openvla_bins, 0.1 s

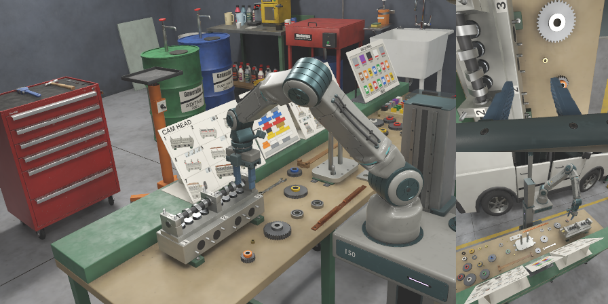R 56 101 1520, 8 92 39, 73 21 -65, 49. Base. Camera 906, -9 -91 -40

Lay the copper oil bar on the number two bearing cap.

147 129 137 128 128 127 108 128 128 128
